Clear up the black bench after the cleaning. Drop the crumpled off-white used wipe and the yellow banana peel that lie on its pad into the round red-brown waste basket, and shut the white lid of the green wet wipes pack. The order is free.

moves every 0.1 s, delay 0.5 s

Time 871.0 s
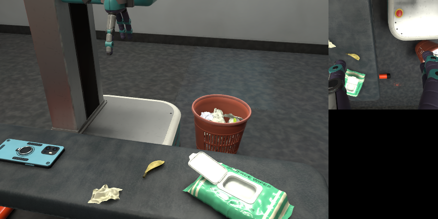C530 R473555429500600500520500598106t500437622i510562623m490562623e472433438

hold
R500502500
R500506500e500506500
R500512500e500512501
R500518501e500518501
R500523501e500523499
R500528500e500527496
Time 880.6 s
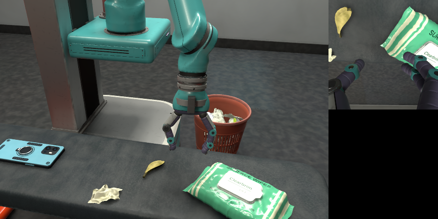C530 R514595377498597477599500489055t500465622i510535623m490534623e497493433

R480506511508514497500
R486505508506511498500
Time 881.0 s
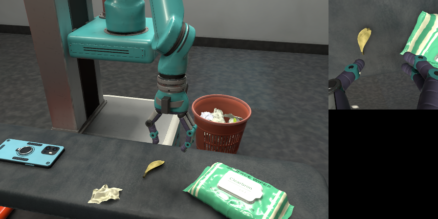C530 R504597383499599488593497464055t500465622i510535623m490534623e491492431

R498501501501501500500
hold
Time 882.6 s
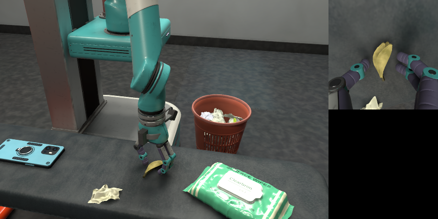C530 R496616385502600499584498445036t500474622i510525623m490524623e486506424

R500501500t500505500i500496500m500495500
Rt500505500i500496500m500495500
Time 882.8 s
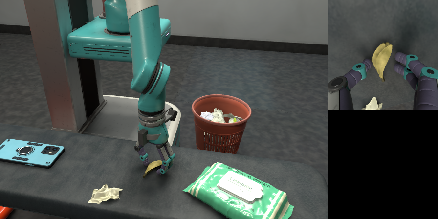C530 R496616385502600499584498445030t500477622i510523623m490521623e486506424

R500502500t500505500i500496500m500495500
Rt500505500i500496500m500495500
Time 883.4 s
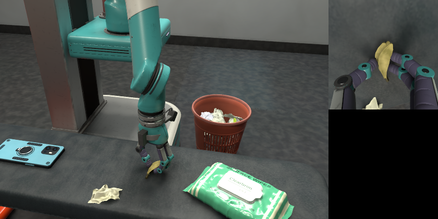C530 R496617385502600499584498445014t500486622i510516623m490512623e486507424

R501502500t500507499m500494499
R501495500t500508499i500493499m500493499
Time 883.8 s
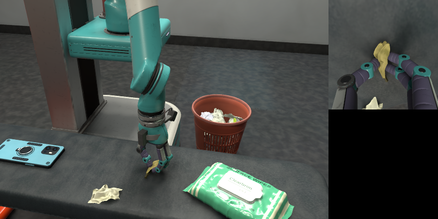C530 R496616385502600499584498445007t500488623i510513623m490508624e486507424

R499472501t500502498i500493499m500496498
R500466501i500492499m500497498
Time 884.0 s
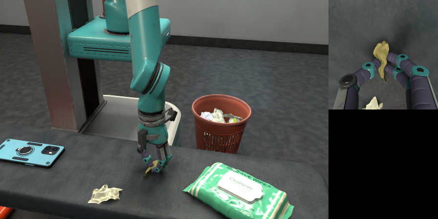C530 R496616385502600499584498445004t500490624i510511624m490507624e486507424

R499462500t500506498i500494499m500496499
R499469500t500515493i500491495m500489495
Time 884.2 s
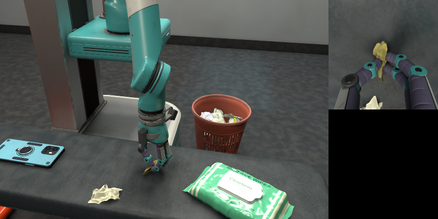C530 R496614385502600499584498445000t500492624i510508624m490505625e486504424

R499480501t500524488i500485491m500482491
R500490500t500530481i500480487m500477486
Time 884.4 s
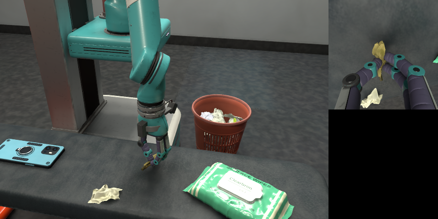C530 R496609385502600499584498446001t500491625i510507624m490504625e485502425

hold
hold
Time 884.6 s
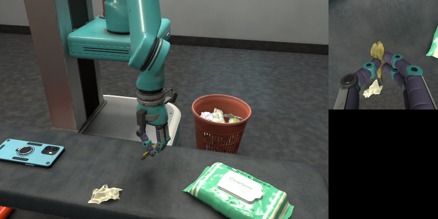C530 R496602385502600499584497446000t500490624i510505625m490504624e485496427

Rm500476486
hold
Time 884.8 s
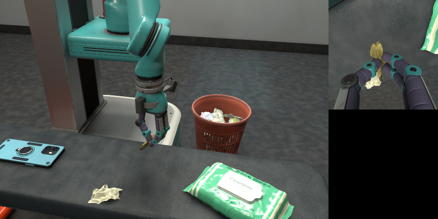C530 R495596386502600498584497445000t500491624i510504624m490504625e484491429

hold
hold
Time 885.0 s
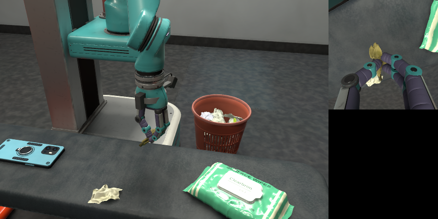C530 R495594386502600499584498445000t500491624i510503623m490504625e484490430

hold
Rt500528482
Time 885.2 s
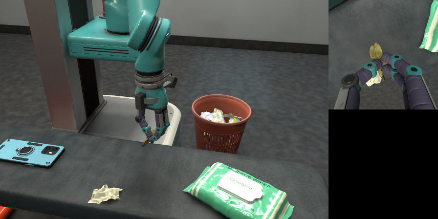C530 R495594385502600499584498445000t500492623i510503623m490504625e484490430

hold
hold
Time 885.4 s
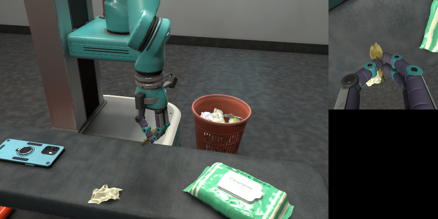C530 R495594385502600499584498445000t500492623i510504623m490504625e484490430

R506500510500501500500
R513500521501502501500
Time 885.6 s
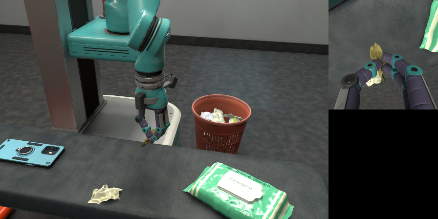C530 R495594385502600499584498445000t500492623i510504623m490504625e484490430

R521500534501504501500
R527500542502505501500
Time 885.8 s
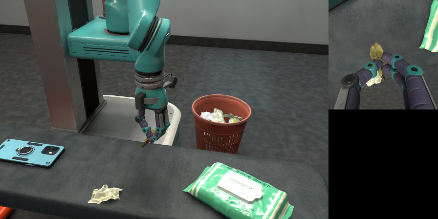C530 R495594385502600499584498445000t500492623i510504623m490504625e484490430

R529499547502505502500
R529500548502505502500
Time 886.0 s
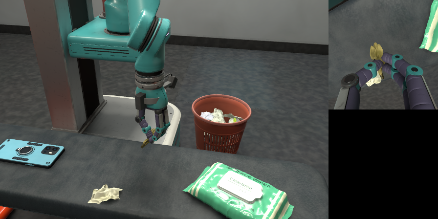C530 R495594386502600499584498445000t500492623i510504623m490504625e484490430

R529500549502505502500
R529500549503505502500
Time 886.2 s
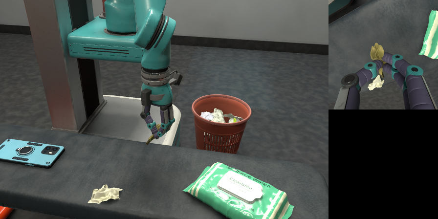C530 R499594391501600499583499444000t500492623i510504623m490505625e486488432

R528501549503505501500
R528502550503505501500
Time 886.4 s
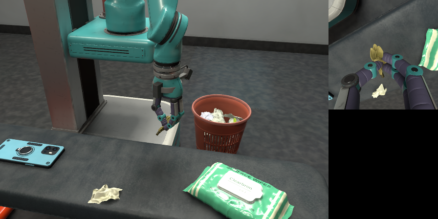C530 R505594401500600500580500440000t500492623i510504623m490505625e490485435

R527502550503505502500
R527504550503505502500
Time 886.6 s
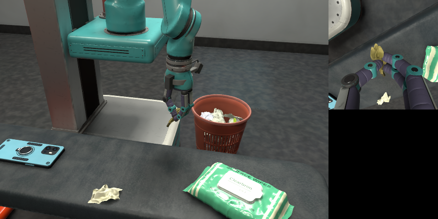C530 R513594414498600502578503437000t500492623i510504623m490505625e498481442

R526508550502505501500
R525511550502505501500
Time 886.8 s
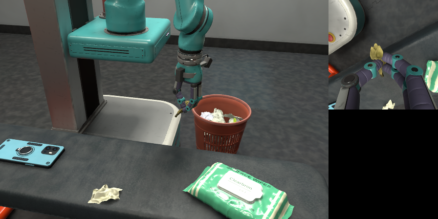C530 R519595424497600503575505434000t500492623i510504623m490505625e503479446

R525514549503505501500
R524518548503505502500
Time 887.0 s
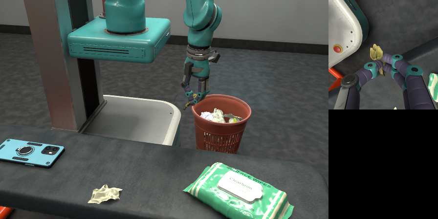C530 R523595432496600505573506432000t500492623i510504623m490505625e506479449

R523522548503504502500
R522525547502504501500
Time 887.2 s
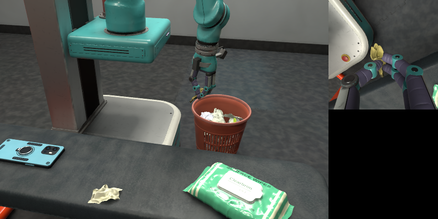C530 R529596442495600506571508430000t500492623i510504623m490505625e512478454

R521529545502505501500
R520532543503505501500
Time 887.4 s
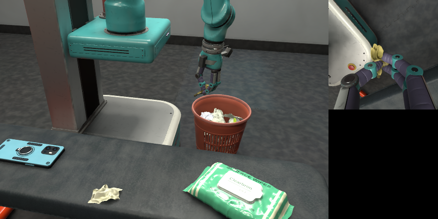C530 R535599456493599508567510427000t500492623i510504623m490505625e520481463

R519535541503504500500i500480489
R518537540502504500500
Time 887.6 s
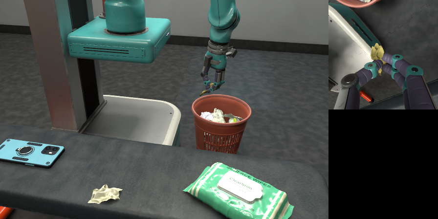C530 R539602463492599509565512425000t500492623i510504623m490505625e523483466

R517539539502504501500
R516540537502503501500
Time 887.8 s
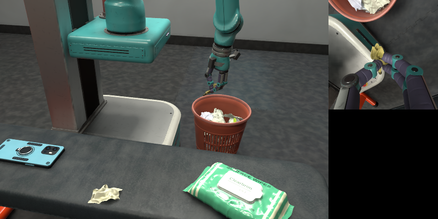C530 R544610475491599511562514423000t500492623i510504623m490505625e532490475

R516543535502503500500
R515544534502504500500
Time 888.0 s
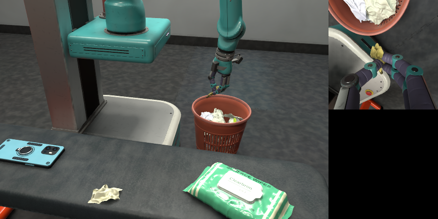C530 R548617484490599513560516421000t500492623i510504623m490505625e537497480

R513542531502503500500
R512538527502502500500
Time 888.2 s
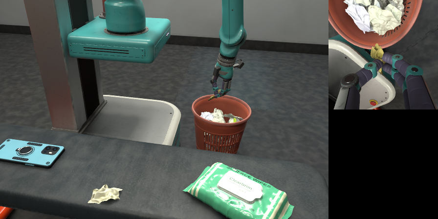C530 R552625492490598514557517420000t500492623i510505623m490505625e541505486

R509529519501502500500
R506518511
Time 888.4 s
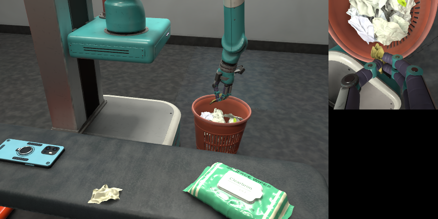C530 R555634500489598515555518419000t500492623i510504623m490505625e543514492

R503509505501501499500
hold
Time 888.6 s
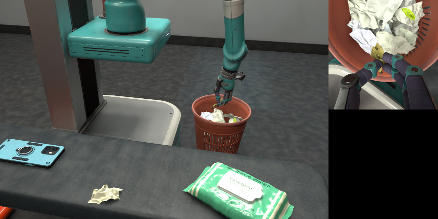C530 R557642507489598516553520418000t500492623i510504623m490505625e544524497

hold
hold
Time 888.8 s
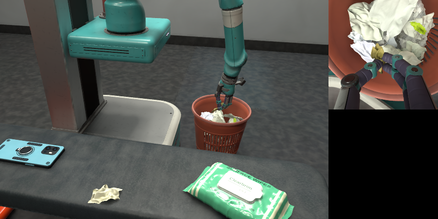C530 R559648511488598517552521417000t500492623i510504623m490505625e543528499

hold
hold
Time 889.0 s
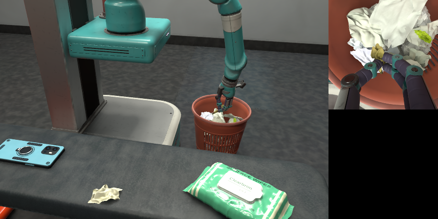C530 R560651512488598517552520417000t500492623i510504623m490505625e543533501

hold
hold
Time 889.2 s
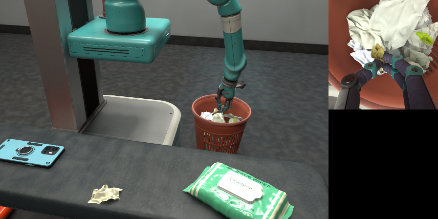C530 R560651513489598518551521417000t500492623i510504623m490505625e543534501

hold
hold
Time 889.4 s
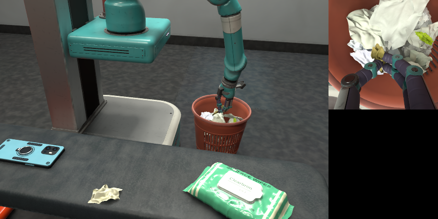C530 R560651513489598518551521417000t500493623i510505624m490505625e543534501

hold
hold
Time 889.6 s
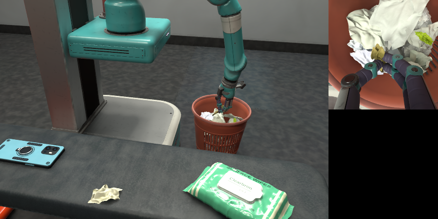C530 R560651513489598518551521417000t500493623i510505624m490505625e543534500

hold
hold
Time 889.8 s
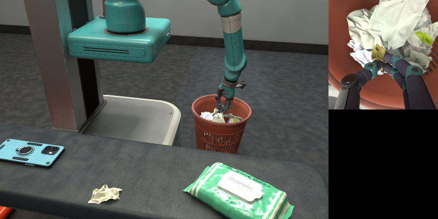C530 R560651513489598518551521417000t500493623i510505624m490505625e543534500

Rt500525484i500480488m500477486
Rt500512492i500492494m500490493
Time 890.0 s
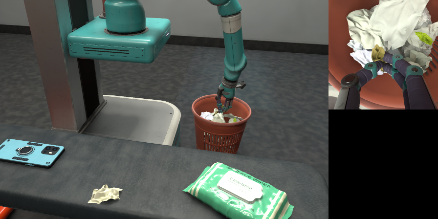C530 R560651512489598518551521417000t500493623i510505624m490505625e543534500

Rt500491499i500511499m500510498
Rt500478500i500521499m500521498
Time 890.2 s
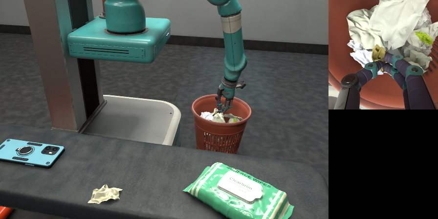C530 R560651512489598518551521417000t500493622i510505624m490505625e543534500

Rt500475501i500523500m500524499
Ri500518500m500517500
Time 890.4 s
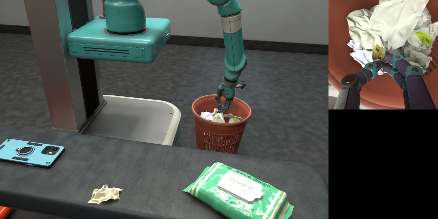C530 R560651513489598518552521417000t500493622i510505624m490505625e543534500

Rt500493500i500507500m500507500
Rt500499500m500502500
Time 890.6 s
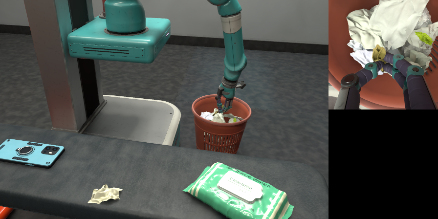C530 R560651513489598518552521417000t500494621i510506623m490506625e543534500

Ri500499500
Rt500501500
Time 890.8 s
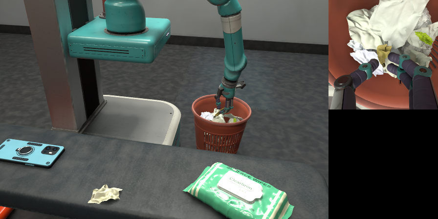C530 R560651513489598518551521417029t500477622i510521623m490520623e543534500

hold
hold
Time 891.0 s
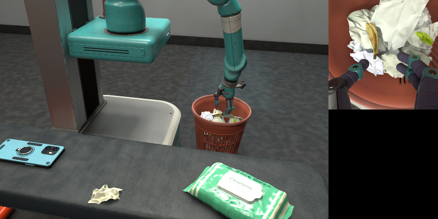C530 R560651513489598518551521417042t500471622i510528623m490527623e543534500

hold
hold
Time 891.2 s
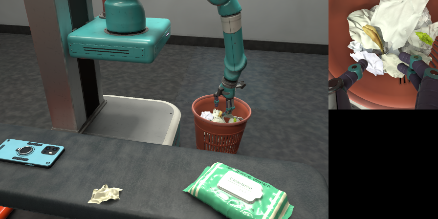C530 R560651512489598518551521417043t500470622i510529623m490528623e543534500

hold
R500498499t500499500i500501500m500502500
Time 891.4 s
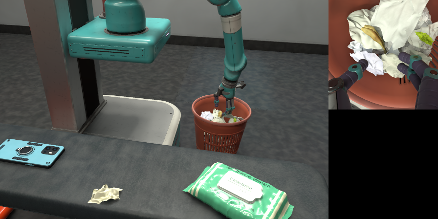C530 R560651512489598518551521417043t500471622i510528623m490528623e543534500

R498492495t500491500i500509500m500510500
R496484490t500482500i500518500m500518500
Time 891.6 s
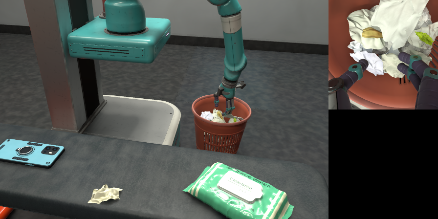C530 R560651512489598518551521417043t500471622i510528623m490528623e543534500

R492473482499501500500t500477500i500523500m500524500
R489464475498501500500t500481501i500522500m500522500
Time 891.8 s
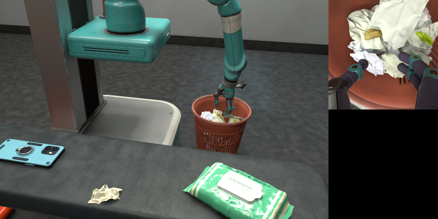C530 R560651512489598518551521417043t500471622i510528623m490528623e543534500

R486459471498502500500t500488500m500514499
R485459468498502501500t500492499
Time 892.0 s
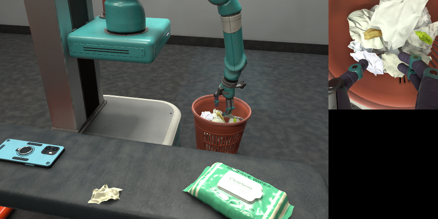C530 R560651512489598518552521417044t500470622i510529623m490529623e543534500

R484459466498501501500t500495499
R484461465498501501500t500497500
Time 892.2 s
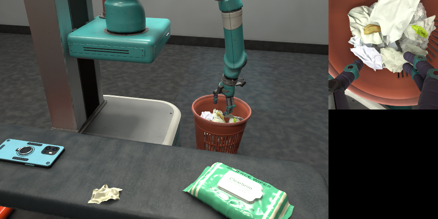C530 R559646510490598518552520417065t500459622i510539624m490539624e543530499

R483462464498502501500t500499500
R482464463498502501500t500501500
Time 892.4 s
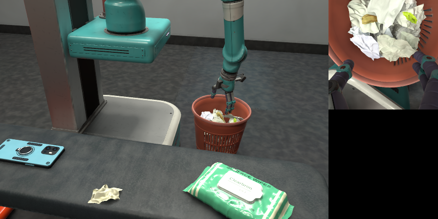C530 R556638504490598516551519416092t500447623i510553624m490554624e544522496

R481467461498502501500t500501500
R480469459497502501500
